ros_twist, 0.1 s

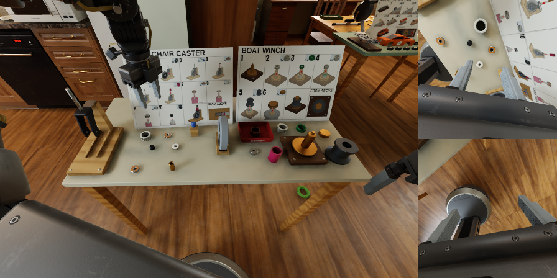R 392 -322 941, 0 0 -100, 0 -100 0, 110. L 506 349 968, 0 0 -100, 97 -24 0, 53. Base. Head 18 48. Camera 123 26 1288, 64 21 -74, 31 -95 0

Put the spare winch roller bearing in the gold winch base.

right_twist: {linear: {x: -0.003, y: -0.004, z: -0.001}, angular: {x: 0.00, y: 0.00, z: 0.00}}
right_gripper: {position: 0.110}
left_twist: {linear: {x: 0.001, y: -0.004, z: 0.001}, angular: {x: 0.00, y: 0.00, z: 0.00}}
left_gripper: {position: 0.053}
cmd_vel: {linear: {x: -0.029, y: 0.000}, angular: {z: 0.10}}
head: {pan: 0.00, tilt: 0.00}
